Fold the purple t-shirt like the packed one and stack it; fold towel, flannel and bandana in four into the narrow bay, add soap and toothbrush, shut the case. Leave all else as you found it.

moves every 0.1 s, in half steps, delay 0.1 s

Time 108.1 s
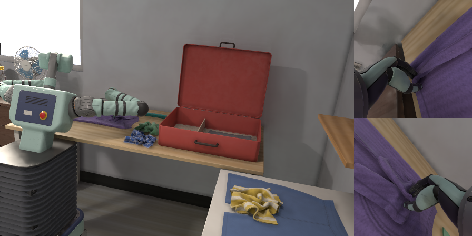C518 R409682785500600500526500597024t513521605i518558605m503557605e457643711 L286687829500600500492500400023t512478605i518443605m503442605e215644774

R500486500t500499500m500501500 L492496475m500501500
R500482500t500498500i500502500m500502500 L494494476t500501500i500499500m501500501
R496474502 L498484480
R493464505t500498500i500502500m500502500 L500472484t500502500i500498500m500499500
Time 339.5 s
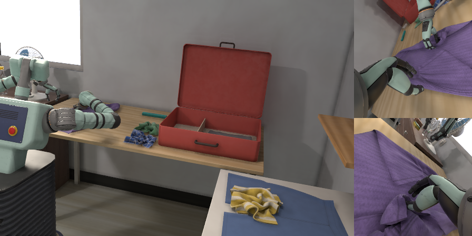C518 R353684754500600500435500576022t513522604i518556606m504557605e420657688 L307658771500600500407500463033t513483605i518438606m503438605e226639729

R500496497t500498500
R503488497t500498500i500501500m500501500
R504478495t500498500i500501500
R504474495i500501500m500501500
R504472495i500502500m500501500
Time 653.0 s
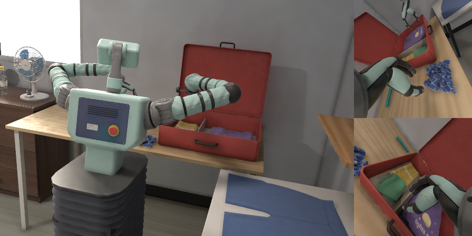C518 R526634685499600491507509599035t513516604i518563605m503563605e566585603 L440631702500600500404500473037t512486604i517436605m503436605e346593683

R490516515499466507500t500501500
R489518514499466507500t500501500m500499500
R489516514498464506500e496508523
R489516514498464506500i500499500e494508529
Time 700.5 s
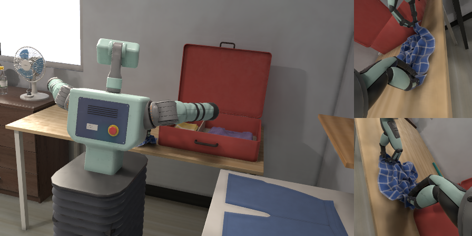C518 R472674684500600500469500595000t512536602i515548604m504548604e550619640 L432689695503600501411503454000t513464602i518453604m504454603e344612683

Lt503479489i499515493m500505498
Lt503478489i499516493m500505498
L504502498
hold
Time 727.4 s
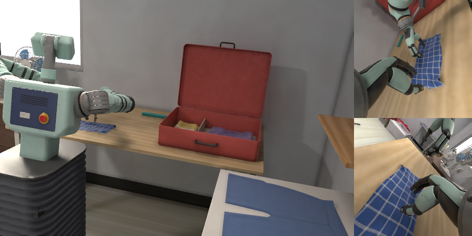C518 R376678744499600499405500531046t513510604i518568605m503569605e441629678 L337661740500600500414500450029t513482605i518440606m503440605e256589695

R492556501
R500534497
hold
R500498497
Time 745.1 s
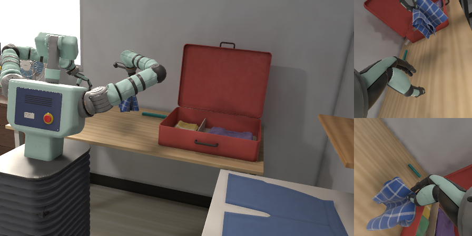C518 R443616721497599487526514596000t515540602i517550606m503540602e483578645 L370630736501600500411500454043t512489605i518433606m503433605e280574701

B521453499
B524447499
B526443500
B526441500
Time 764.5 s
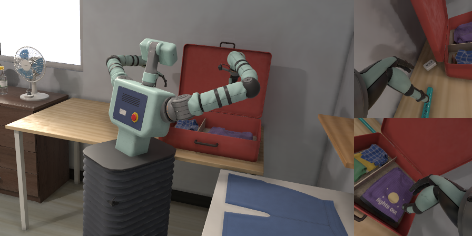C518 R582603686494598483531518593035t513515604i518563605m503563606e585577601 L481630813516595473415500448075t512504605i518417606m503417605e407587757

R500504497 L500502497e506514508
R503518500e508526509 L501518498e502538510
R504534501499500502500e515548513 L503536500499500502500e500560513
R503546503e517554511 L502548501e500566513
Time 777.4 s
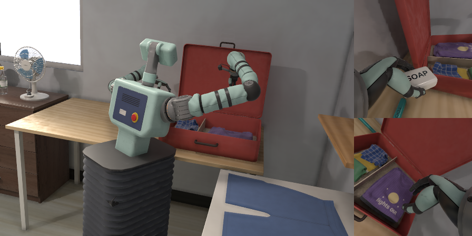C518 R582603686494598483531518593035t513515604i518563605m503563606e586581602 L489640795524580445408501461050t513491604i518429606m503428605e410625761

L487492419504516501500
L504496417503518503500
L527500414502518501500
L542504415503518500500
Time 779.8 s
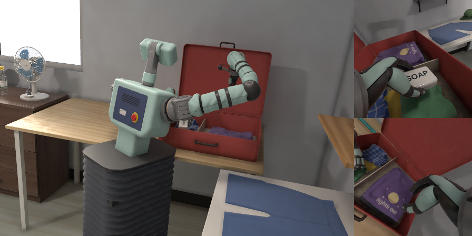C518 R582603686494598483531518593035t513515604i518563605m503563606e586581602 L522663711495587450401501511050t513491604i518429606m503428605e434647756

L500508497
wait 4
L497496500
hold
L497496500
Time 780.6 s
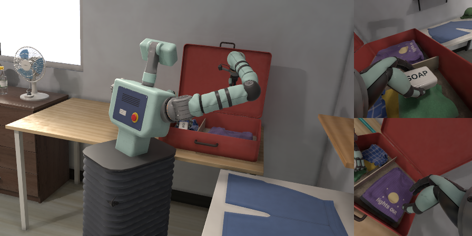C518 R582603686494598483531518593035t513515604i518563605m503563606e586581602 L522666711495587451401501511050t513491604i518429606m503428605e433649755

hold
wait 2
L498500499
L498506499
L498508499
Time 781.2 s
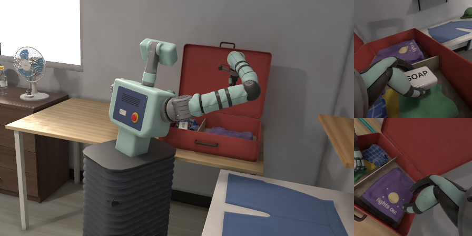C518 R582603686494598483531518593035t513515604i518563605m503563606e586581602 L522666711495587450401501511050t513491604i518429606m503428605e433649755

L497508500
L497508500
L498508499
L498508499
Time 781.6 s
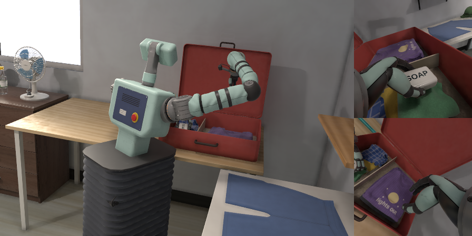C518 R582603686494598483531518593035t513515604i518563605m503563606e586581602 L522669711495587451401501511050t513491604i518429606m503428605e432651754

L498506499
L498506499
L497508500
L497508500e502512491
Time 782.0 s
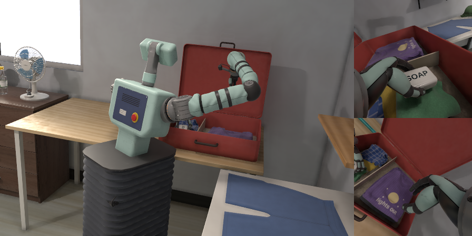C518 R582603686494598483531518593035t513515604i518563605m503563606e586581602 L522671711495587451401501511050t513491604i518429606m503428605e432652753

L498508499499500502500
L498508499
L497508500
L498508499
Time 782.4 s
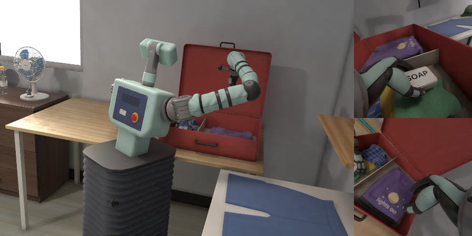C518 R582603686494598483531518593035t513515604i518563605m503563606e586581602 L522674712494586450401500511050t513491604i518429606m503428605e432654752

L498508499
L496508499
L497508497
L498506499
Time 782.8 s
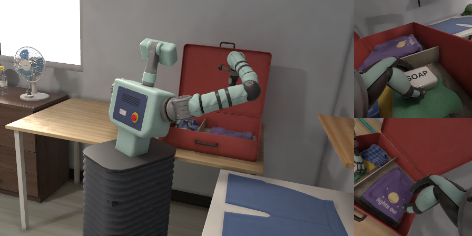C518 R582603686494598483531518593035t513515604i518563605m503563606e586581602 L522677712494586450401500511050t513491604i518429606m503428605e431655751

L498504499
L498500499
hold
hold
Lt501480497i499513499m501507500
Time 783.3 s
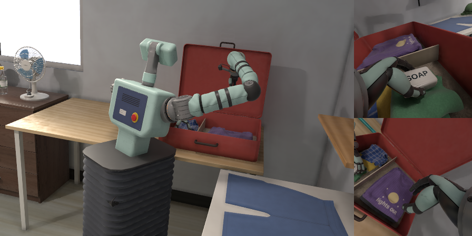C518 R582603686494598483531518593035t513515604i518563605m503563606e586581602 L522678711494586450401500511050t513491604i518429606m503428605e431656750

Lt501481497
Lt500487499i499508500m500505500
Lt500497500i500502500m500501500
Lt500501500i500499500m499500499
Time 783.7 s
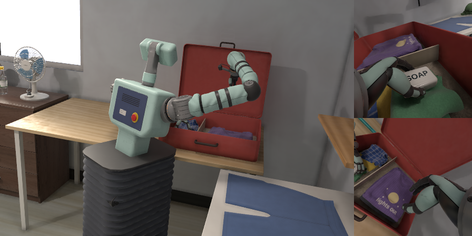C518 R582603686494598483531518593035t513515604i518563605m503563606e586581602 L522678711494586450401500511050t513491604i518428606m504428606e431656751

Lt500501500m500498500
Li500499500m500499500
Lt500501500i500498500m500498500
Lt500507500i500494500m500494500
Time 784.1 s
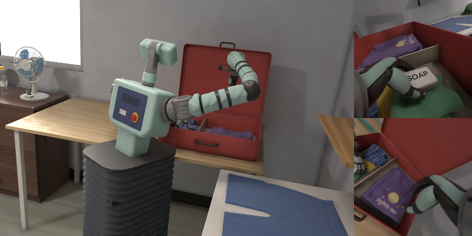C518 R582603686494598483531518593035t513515604i518563605m503563606e586581602 L522678711494586450401500511054t513493604i518427606m503427606e431656751

Lt500508500i500494500m500496500
Lt500505500i500497500
Lt500501500i500501500
Lt500499500
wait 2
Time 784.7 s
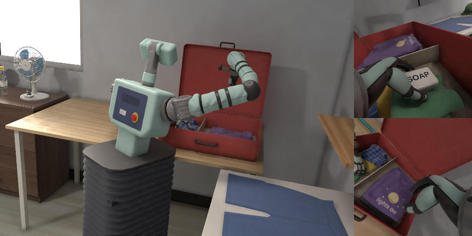C518 R582603686494598483531518593035t513515604i518563605m503563606e586581602 L522678712494586450401500511064t512499605i518423606m503422606e431656751

L498484499
L498468499
L498462499
L498464499500502500500
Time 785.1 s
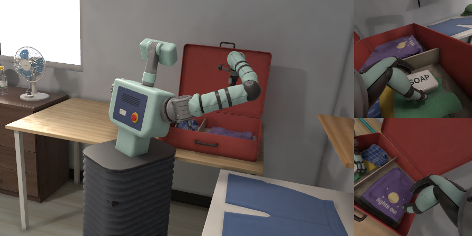C518 R582603686494598483531518593035t513515604i518563605m503563606e586581602 L522674712494586450401500511064t512499605i518423606m503422606e431654752

L498464499
L497460500500500500500t500499500i500501500m500501500
L496444507506494499500t500495500i500502500
L496424515510488500500t500498500i500501500m500502500e506452524
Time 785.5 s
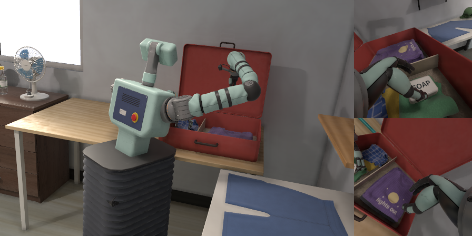C518 R582603686494598483531518593035t513515604i518563605m503563606e586581602 L521665712494587451401500511063t513499605i518423606m503423606e433649755

L493416518511486499500t500496500i500501500e507444526
L493420518511488499500t500501500e505442525
L494452511t500501500
L497482503
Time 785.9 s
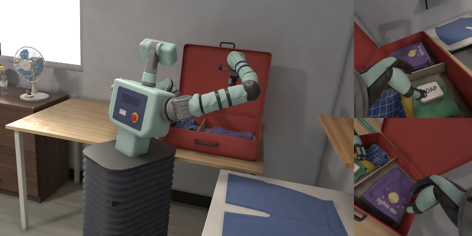C518 R582603686494598483531518593035t513515604i518563605m503563606e586581602 L521649716499591458400500502059t513496605i518424606m503424606e434637761

R498498499 L498496499500500500500
hold
L498498499
L496498505500498500500t500499500
L477494531504488501500t500496500i500501500m500501500
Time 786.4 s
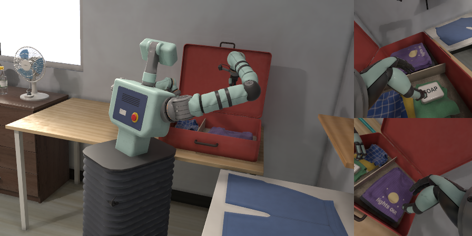C518 R582603686494598483531518593035t513515604i518563605m503563606e586580602 L521648716499591458400500502060t513497605i518424606m503424606e434636761

L457492561509478502500t500499500
L449490574509474502500t500497500i500501500
L449490574507474504500t500501500m500501500
L450492573509474505500e433470494
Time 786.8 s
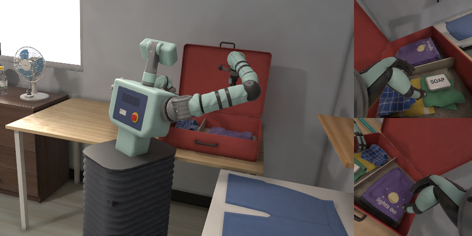C518 R582603686494598483531518593035t513515604i518563605m503563606e586580602 L513647728504593462401499488057t513495605i518425606m503425606e421630762

L452492574510474503500t500501500i500501500m500501500e436472489
L452490574510474503500t500496500e436468486
L450490573509474505500t500499500m500501500e443464484
L449490574511472506500t500497500i500501500m500502500e449464483
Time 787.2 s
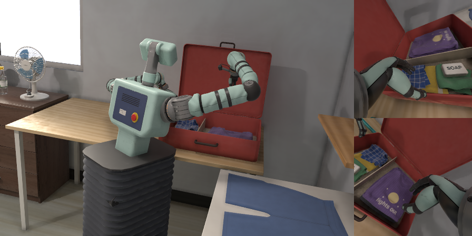C518 R582603686494598483531518593035t513515604i518563605m503563606e586581602 L503646745508595470405498468056t513495605i518426606m503426606e406623759

L449492574512472505500t500493500i500505500m500504499e453464482
L452492574510474503500t500499500i500499500m500500499
L452490574510474503500t500502500i500501500m500501500
L450490573510474503500m500499501
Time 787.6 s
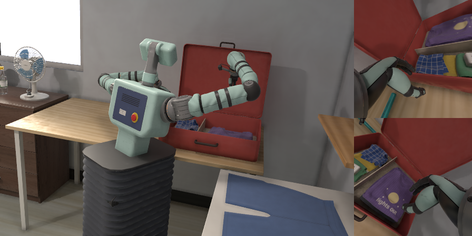C518 R582603686494598483531518593035t513515604i518563605m503563606e586581602 L492645762511597479414498449049t513490605i518429606m503429605e394614755

L453494573509474505500
L463512573508472506500e494496495
L476530573508470506500t500499500i500499500m500501500e506522505
L480538574508472509500t500500499i500500499
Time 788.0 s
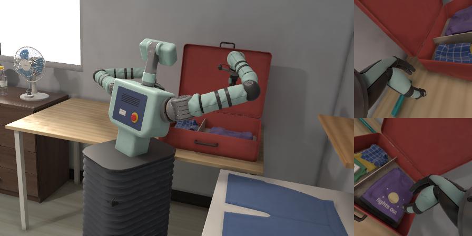C518 R582603686494598483531518593035t513515604i518563605m503563606e586581602 L482645779511598487426499433053t513493605i518428606m503428606e388609751

L483540574508472509500t500500499
L483538574506472508500t500501500
L481538573506472508500t500500501
L483538571506472508500i500500501
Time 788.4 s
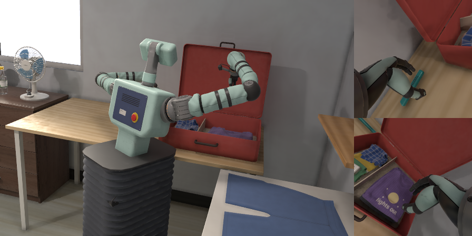C518 R582603686494598483531518593035t513515604i518563605m503563606e586581602 L478654797507599493442498418052t513493604i518428605m503428606e392614754

L484538573506470508500t500499500
L484538573508470509500
L486536567506474508500
L491522539505484504500
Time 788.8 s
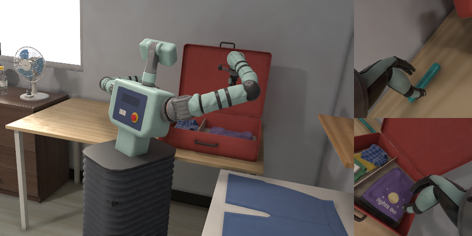C518 R582603686495598483531518593035t513515604i518563605m503563606e586581602 L474663813502600497462498408052t513492605i518428606m503428606e398622757

L498506509
hold
L501496496
hold
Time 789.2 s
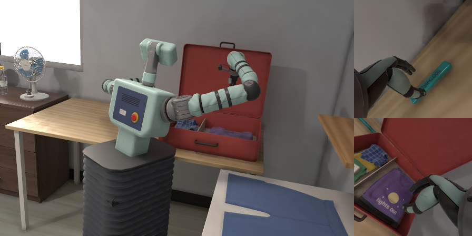C518 R582603686494598483531518593035t513515604i518563605m503563606e586581602 L473666819500600499468499405052t513492604i518428606m503428606e401624757

L501498498
L501498498
L503498497
L503496497
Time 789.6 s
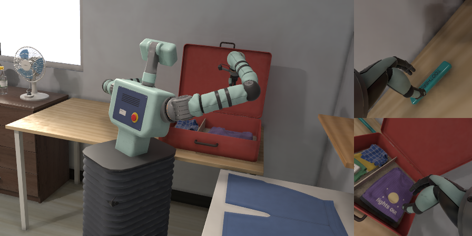C518 R582603686494598483531518593035t513515604i518563605m503563606e586581602 L473666819500600499468500405052t513492604i518428606m503428606e401625757

hold
hold
hold
L499526504502496501500t500498500m500501499
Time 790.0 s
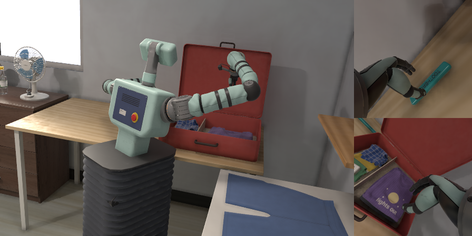C518 R582603686494598483531518593035t513515604i518563605m503563606e586581602 L473666819500600499468500405052t513492604i518428606m503428606e402625758

L498554512502492501500t500493500i500503500m500503499
L499562514502490501500t500499500i500500499m500501500
L500558513502490501500t500494500i500504500m500503500
L499546507t500502500i500501500m500501500
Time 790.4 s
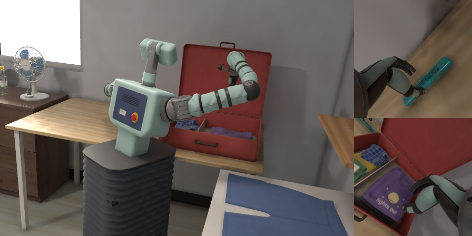C518 R582603686494598483531518593035t513515604i518563605m503563606e586581602 L473678822499600500474500403046t513489604i518430605m503430605e404630757

L500534500501498498500t500501500
L500528497
L498524496
L497514497
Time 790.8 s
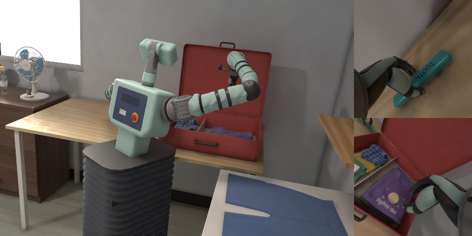C518 R582603686494598483531518593035t513515604i518563605m503563606e586581602 L473686823500600500476500403046t513489604i518431605m503431605e406635757

hold
hold
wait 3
L500494497
hold
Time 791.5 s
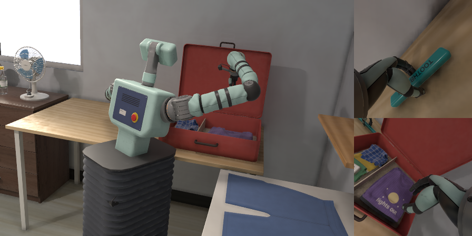C518 R582603686494598483531518593035t513515604i518563605m503563606e586581602 L473688823500600500476500403046t513489604i518431605m503431605e406637756

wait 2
Lt500499500i500501500
Lt500494500i500504500m500502500
Lt500498500i500502500
Lt500496500i500503500
Lt501491499i500506499m500504500
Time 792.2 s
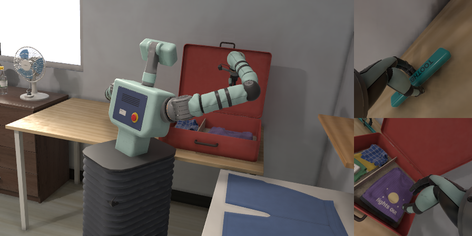C518 R582603686494598483531518593035t513515604i518563605m503563606e586581602 L473688822500600500476500403041t513486604i518434605m503433605e406636756

Lt500498500i500503500
Lt500495499i500504499
Lt499503500i500499500
Lt500502500
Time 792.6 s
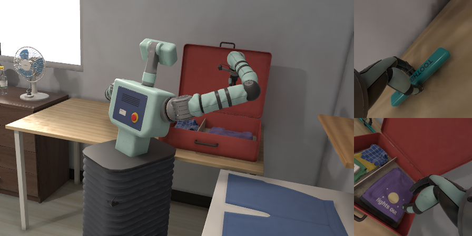C518 R582603686494598483531518593035t513515604i518563605m503563606e586581602 L473688822500600500476500403031t513481604i518438605m503436605e406636756

Lt500497500i500502500m500501500
Lt500499500i500501500m500502500
Lt500496500i500502500
Lt501490498i500506499m500504499
Lt500500501i500500501m500501500
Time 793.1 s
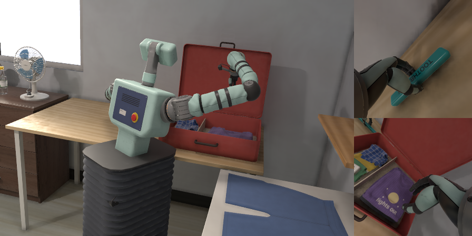C518 R582603686494598483531518593035t513515604i518563605m503563606e586581602 L473688822500600500476500403029t513480604i518439605m503438605e406636756

Lt500495499i500504500m500502500
Lt501490498i500507499m500503500
Lt501485495i500511497m500505498
Lt501484495m500505498
Lt501483495i499512497m500507498
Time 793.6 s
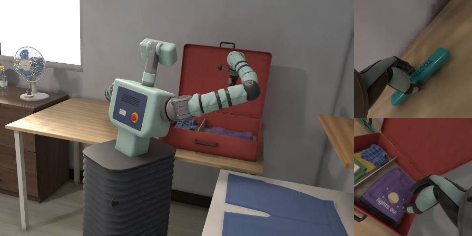C518 R582603686494598483531518593035t513515604i518563605m503563606e586581602 L473688822500600500476500403026t513478604i518440605m503440605e406636756

Li499512497
hold
L500496497
hold
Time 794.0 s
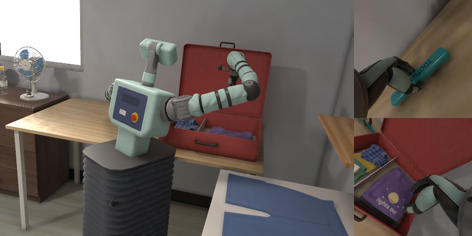C518 R582603686494598483531518593035t513515604i518563605m503563606e586581602 L473688822500600500476500403025t513478604i518441605m503440605e406636756

hold
L500476497
L499456494
L499448494
L501446493500504500500
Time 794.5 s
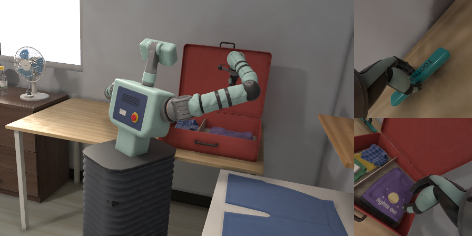C518 R582603686494598483531518593035t513515604i518563605m503563606e586581602 L473682822500600500476500403025t513478604i518441605m503440605e405634757

L505448473500516500500
L507450451500528500500
L507448441500534500500
L509448440497536500500
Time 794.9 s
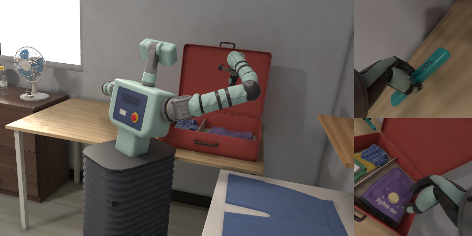C518 R582603686494598483531518593035t513515604i518563605m503563606e586581602 L474671815500600501462501408025t513478604i518441605m503440605e401628757

L511448439497538500500
L511448439498538499500
L509450440498536499500
L509450440499536502500
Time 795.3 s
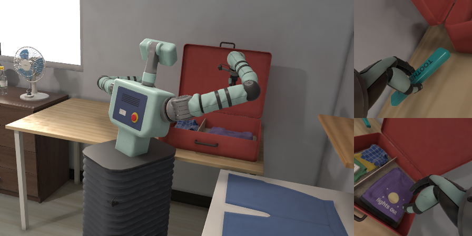C518 R582603686494598483531518593035t513515604i518563605m503563606e586581602 L477661802500600501437501422025t513478604i518441605m503440605e394619755

L509448440499536502500
L510448441498536499500e488472493
L510448441498536499500e494476495
L513452441498536499500e497482497
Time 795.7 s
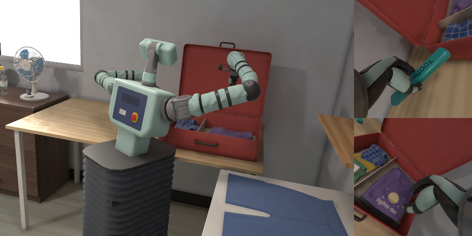C518 R582603686494598483531518593035t513515604i518563605m503563606e586580602 L479650789500600501419500442025t513478604i518441605m503440605e390610753

L531470447498534499500e517512511
L551488454497534500500e541540526
L564496457497534500500
L563496459500532500500
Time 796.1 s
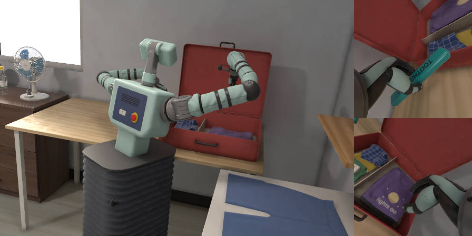C518 R582603686495598483531518593035t513515604i518563605m503563606e586581602 L488645779500600500406500465025t513478604i518441605m503440605e393612755

L561498457501532498500
L563496456500532497500
L561496457498530499500
L561498457500530500500
